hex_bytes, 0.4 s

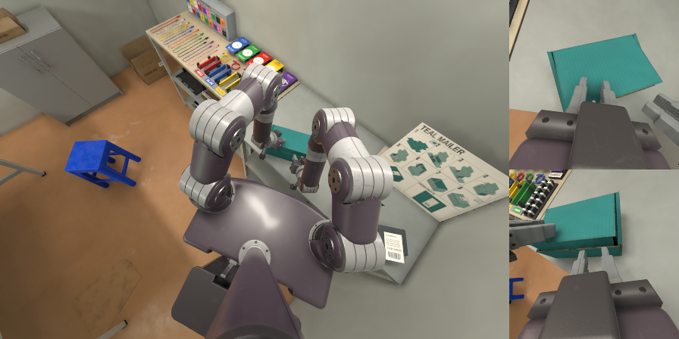R 217 773 356, 4 62 78, 97 15 -17, 28. L 132 760 459, 47 76 45, 70 -2 -71, 28. Base. Camera 894, 0 93 36, 100 0 0

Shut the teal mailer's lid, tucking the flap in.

9269EC69F7EB9099E3B3870981C8D8800800800B38800800800
